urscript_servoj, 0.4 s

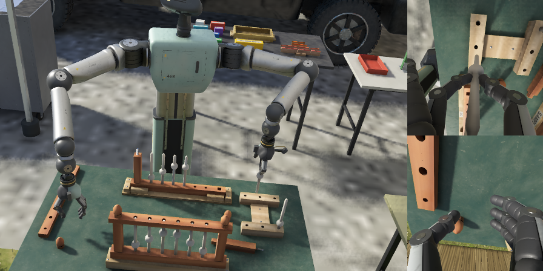R joints 84 59 -120 76 -45 3 11, 559 -479 866, 17 3 -99, -16 99 1, 49, tips 0 -34 145, 23 33 147, 0 33 147, -23 33 147. L joints 101 63 -119 114 -71 -3 -51, 444 346 982, 0 0 -100, 98 -18 0, 7, tips 0 14 144, 23 -94 136, 0 -11 146, -23 -94 137. Torso joints 851. Base. Camera 1878 -232 2199, -80 17 -57, 14 99 9
servoj([1.4666, 1.0291, -2.0911, 1.3252, -0.7903, 0.0598, 0.1904]) # right
rq_move(156) # right
set_thumb([0.000, -0.034, 0.145]) # right
set_index([0.023, 0.033, 0.147]) # right
set_middle([0.000, 0.033, 0.147]) # right
set_ring([-0.023, 0.033, 0.147]) # right
servoj([1.7666, 1.0954, -2.0705, 1.9927, -1.2397, -0.0486, -0.8816]) # left
rq_move(242) # left
set_thumb([0.000, 0.014, 0.144]) # left
set_index([0.023, -0.094, 0.136]) # left
set_middle([0.000, -0.011, 0.146]) # left
set_ring([-0.023, -0.094, 0.137]) # left
set_torso([0.851])
set_base([0.000, 0.000, 0.0000])

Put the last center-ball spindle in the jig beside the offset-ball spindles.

servoj([1.4683, 1.0307, -2.0910, 1.3280, -0.7914, 0.0585, 0.1908]) # right
rq_move(155) # right
set_thumb([0.000, -0.035, 0.145]) # right
servoj([1.7651, 0.8896, -2.0305, 2.1486, -1.2516, -0.0578, -0.5286]) # left
rq_move(255) # left
set_thumb([0.000, 0.000, 0.138]) # left
set_index([0.023, -0.088, 0.141]) # left
set_middle([0.000, 0.010, 0.136]) # left
set_ring([-0.023, -0.086, 0.141]) # left
set_base([0.000, 0.000, 0.0001])
